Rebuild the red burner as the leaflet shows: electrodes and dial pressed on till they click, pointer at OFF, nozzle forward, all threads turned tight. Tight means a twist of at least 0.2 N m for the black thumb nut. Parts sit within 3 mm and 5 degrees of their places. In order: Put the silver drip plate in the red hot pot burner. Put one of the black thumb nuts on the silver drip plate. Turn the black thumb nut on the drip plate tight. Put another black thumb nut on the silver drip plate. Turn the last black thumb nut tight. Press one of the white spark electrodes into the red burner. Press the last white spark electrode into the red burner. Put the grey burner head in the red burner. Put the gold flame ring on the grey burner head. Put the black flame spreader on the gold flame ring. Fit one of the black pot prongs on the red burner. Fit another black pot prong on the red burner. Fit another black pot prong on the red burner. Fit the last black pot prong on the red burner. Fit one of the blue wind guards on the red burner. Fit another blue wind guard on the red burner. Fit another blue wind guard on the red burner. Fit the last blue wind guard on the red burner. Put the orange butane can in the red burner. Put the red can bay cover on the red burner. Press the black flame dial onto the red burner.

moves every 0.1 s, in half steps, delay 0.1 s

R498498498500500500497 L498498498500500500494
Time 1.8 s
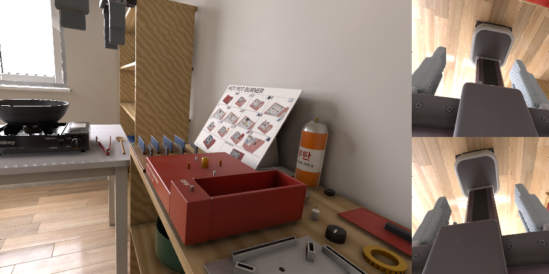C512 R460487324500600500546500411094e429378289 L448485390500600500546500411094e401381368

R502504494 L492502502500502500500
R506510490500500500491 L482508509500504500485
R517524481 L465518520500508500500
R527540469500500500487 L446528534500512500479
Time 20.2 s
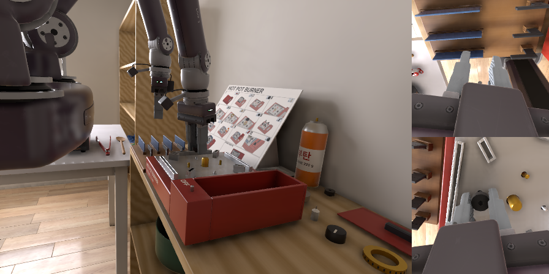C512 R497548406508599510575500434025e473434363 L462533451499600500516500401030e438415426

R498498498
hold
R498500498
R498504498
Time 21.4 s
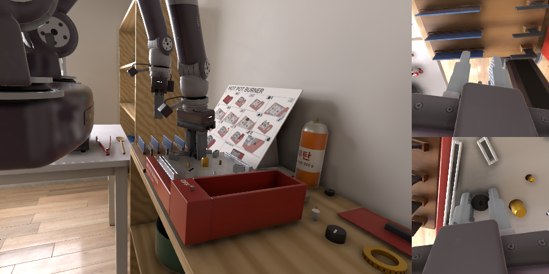C512 R497552406509599510575500434025e474437365 L462532450499600500516500401030e438415426

hold
R498500498502500500511
hold
R498498498500500500500
hold
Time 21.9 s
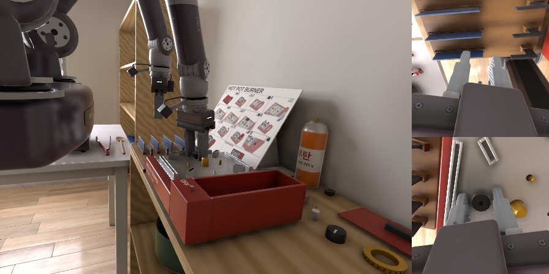C512 R497552406509599511575500434036e474437365 L462532451499600500516500401030e438415426

R500498498498490500500
R500498498496470498500
R498496498494444496500
R498496498492420494500
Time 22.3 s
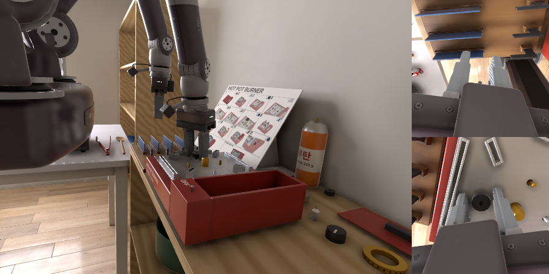C512 R497552406508599509585498447036e474437365 L462532450499600500516500401030e438415426

R500496498490404494500
R500498498490400494500
R500498498490398496500
R500498496490398496500
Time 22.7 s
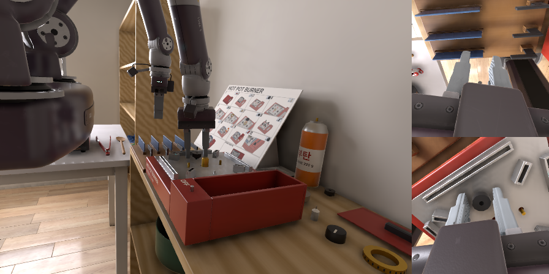C512 R497552406506600507598493517036e475437365 L462532450499600500516500401030e438415426

R500498498492398496500
R498498498492398496500
R498498498494398498500
R500498498494398498500
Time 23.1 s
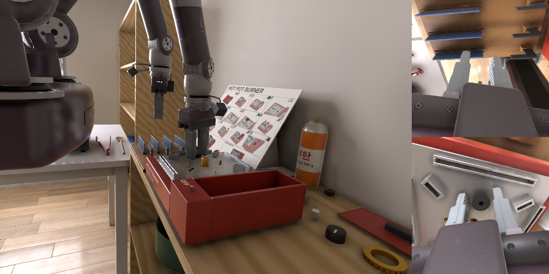C512 R497551406504600505557494582036e475438366 L462532450499600500516500401030e438415426

R500498496494398498500
R498498496494398500500
R500500498496398500500
R500500498496400500500
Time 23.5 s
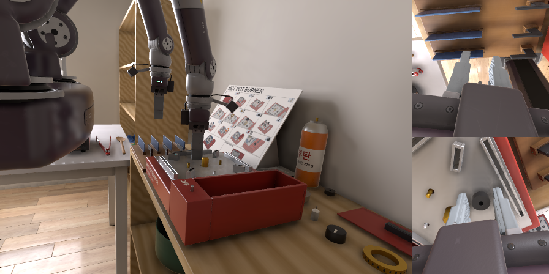C512 R497551406501600502483498599036e476439366 L462532450499600500516500401030e438415426

R498500498496412502500
R498500498498434502500
R500500498500460500500
R500498498500482500500
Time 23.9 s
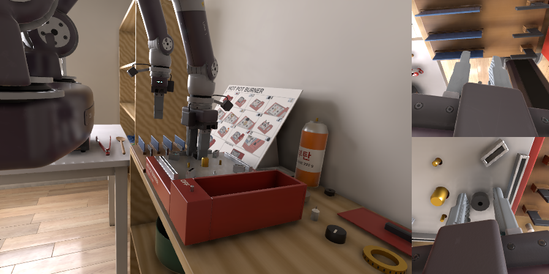C512 R497552406499600500431500573036e476440367 L462532450499600500516500401030e438415426

hold
hold
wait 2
R498498496502502500494
hold
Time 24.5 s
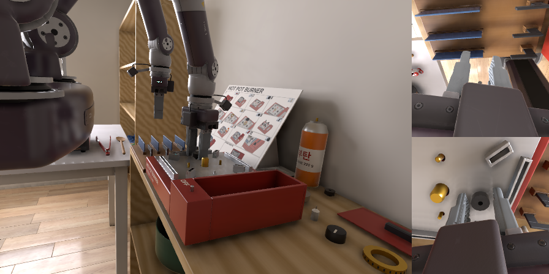C512 R497552406499600499428500569036e477440367 L462532450499600500516500401030e438415426

R498498496500500500494
hold
R498498498500500500494
hold
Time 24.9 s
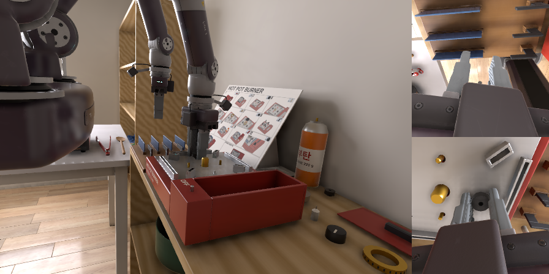C512 R497552405499600500428500570026e477440367 L462532450499600500516500401030e438415426

R498498498500502500494
R498498498500520500500
R498498498500542500500
R498498498500572500500
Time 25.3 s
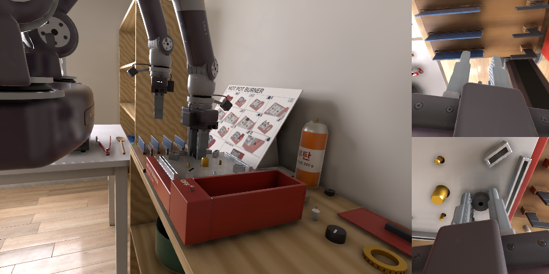C512 R497552405499600500433500574025e476440367 L462532450499600500516500401030e438415426

R498498498500596500500e504496506 Le498500500
R498498498500606500500
R498498498500608500500
R498498498500608502500
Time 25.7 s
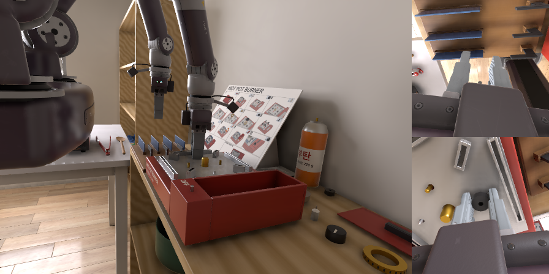C512 R497552405500600500493500600025e477439368 L462533450499600500516500401030e438415425

R498498498500608502500
R498498496500610502500
R498498496500610502500
R498498496500608502500
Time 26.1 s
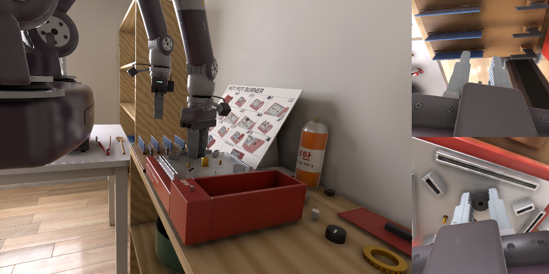C512 R497552405500600501569500572025e477439368 L462532450499600500516500401030e438415425

R498498496500608502500
R498498496498608502500
R498498496498608502500
R498498496500610502500
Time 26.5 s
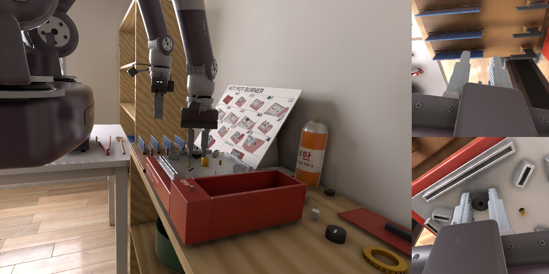C512 R497552406500600500600500498025e477439368 L462532451499600500516500401030e438415425

R498498496500610502500
R498498496500608502500
R498498496502608502500
R498498498502608502500
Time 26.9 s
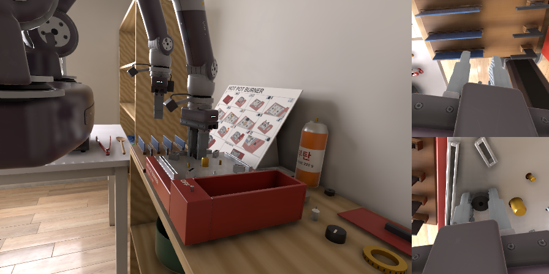C512 R497552405500600500566500425025e477439368 L462532451499600500516500401030e438415425

R498498498500610502500
R498498498500610502500
R498498498502608500500
R498498498500608500500
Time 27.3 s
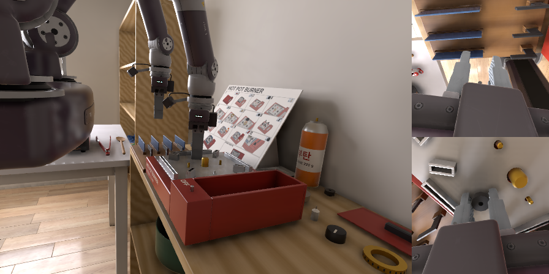C512 R497552405500600500488500401025e477440368 L462532450499600500516500401030e438415425

R498498498500608502500
R498498498502608500500
R498498498500608500500
R498498498500608500500
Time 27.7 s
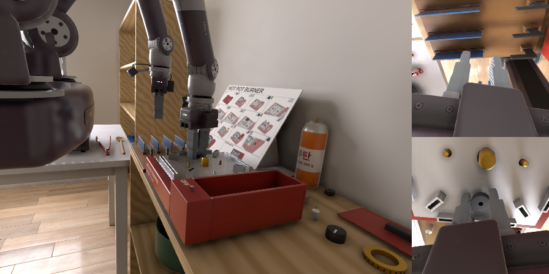C512 R497552405500600500419500442025e477439367 L462532450499600500516500401030e438415425

R498498498500604500500
R498498498500582500500
R498498498500556500500
R498498498500530500500
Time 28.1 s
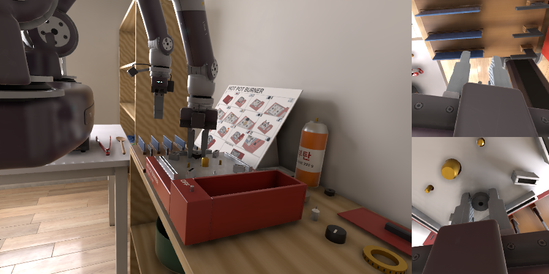C512 R497552405500600500401500512025e477440367 L462532450499600500516500401030e438415425

hold
hold
R498498498500500500510
R498498498500500500509
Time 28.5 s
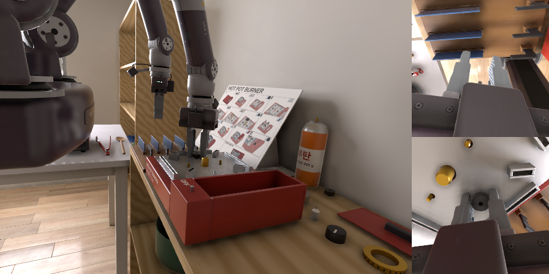C512 R497552405500600500403500525025e477440367 L462532450499600500516500401030e438415425

hold
hold
R500498498502496500500
R500498498502478500500
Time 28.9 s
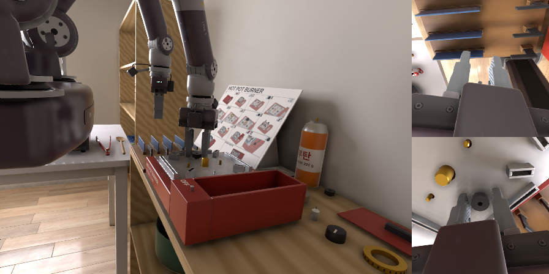C512 R497552405500600500403500525034e476440367 L462532450499600500516500401030e438415425

R500498496500456500500
R498500498500426500500
R498500498500402500500
R500498498500390500500
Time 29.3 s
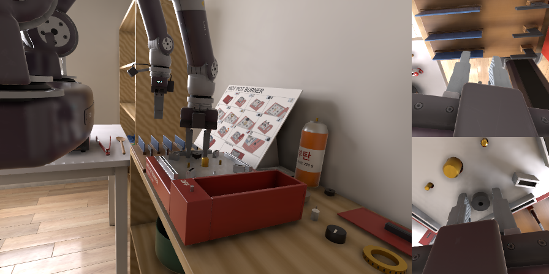C512 R497552405500600500400500491034e477440367 L462532450499600500516500401030e438415425

R500498498500388500500
R498498496500388500500
R498498496502388500500
R498498498502390500500
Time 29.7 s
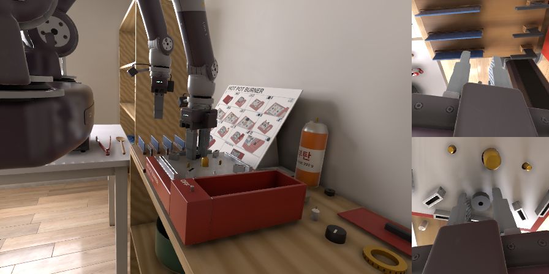C512 R497552405499600500440499420034e477440367 L462532450499600500516500401030e438415425

R500498498500390498500
R500498498500388498500
R498498498500388500500
R498498498500388500500
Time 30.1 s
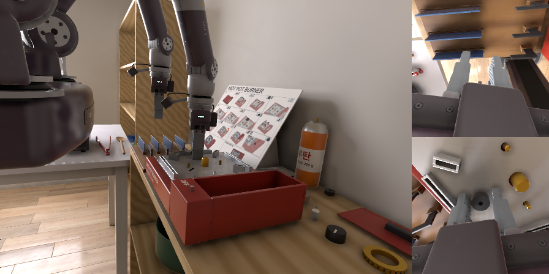C512 R497552405500600500521500402034e477440367 L462532450499600500516500401030e438415425

R500498498500388500500
R500498498500390500500
R500500498502390498500
R498500498502388498500
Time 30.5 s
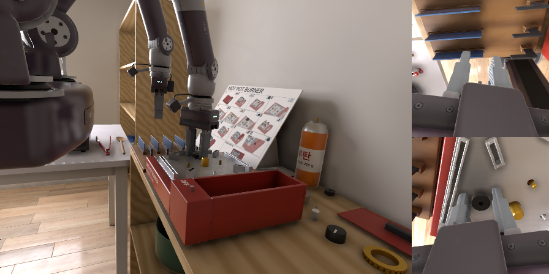C512 R497552405499600500588501452034e477440367 L462532450499600500516500401030e438415425

R498498496500388500500
R500498498500388500500
R500498498500390498500
R498498496500390498500
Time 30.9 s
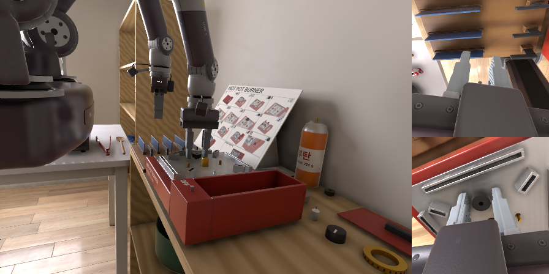C512 R497552405499600500594501534034e477440367 L462532450499600500516500401030e438415425

R498498496500388500500e502496506 Le498500500
R500498498500388500500
R500498498502388498500
R498498498502390498500
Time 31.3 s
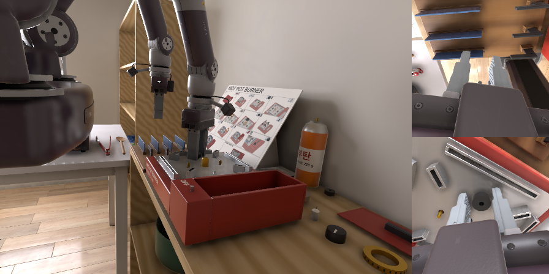C512 R497552405499600500536501593034e477439368 L462532450499600500516500401030e437415425

R498498498500394500500
R500498498500414500500
R500498498502442500494
R498498498502470500500
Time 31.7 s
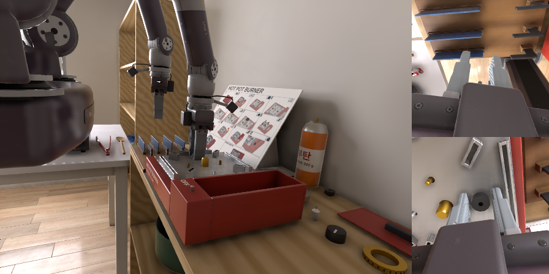C512 R497552405499600500461500592034e477439368 L462532450499600500516500401030e437415425

R498498498500492500494
R500498498
R500498498500504500500
R500498498500520500494
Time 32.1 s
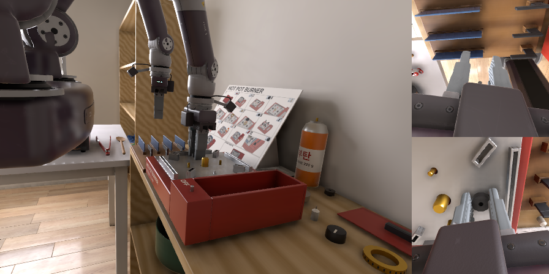C512 R497552405499600500449500586025e477439368 L462532450499600500516500401030e437415425

R500498498500544500500
R500498498500576500500
R500498498500600500500
R500498498500608500500
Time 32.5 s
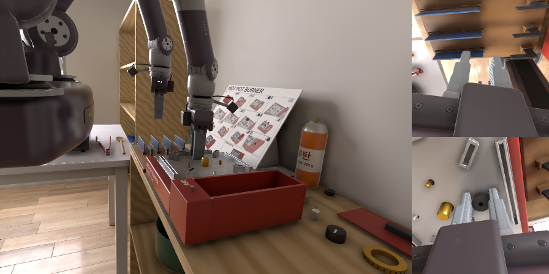C512 R497552405499600500481500598025e477439368 L462532450499600500516500401030e437415425

R500498498500610500500
R500498496500610500500
R500498496500612502500
R500498496500612502500
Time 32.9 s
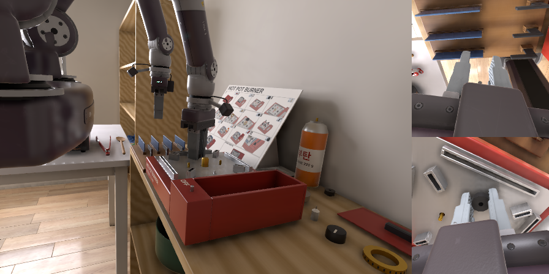C512 R497552406500600501560500580025e477439367 L462532451499600500516500401030e437415425

R498498496498610502500
R498498496498610502500
R498498496500612502500
R498498496500612502500
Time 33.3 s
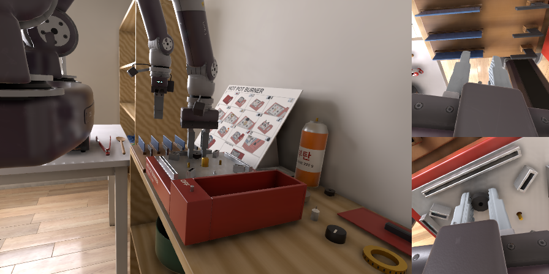C512 R497552406500600500600500508025e477440368 L462532450499600500516500401030e437415425

R498498496500612502500
R498498496500612502500
R498498496500612502500
R496498496500610502500
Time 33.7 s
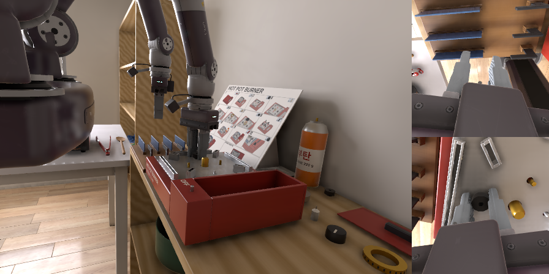C512 R497552406500600500571500430025e477440368 L462532450499600500516500401030e437415425

R496498496502610502500
R496498496502612502500
R496498498500612502500
R496498498500612502500
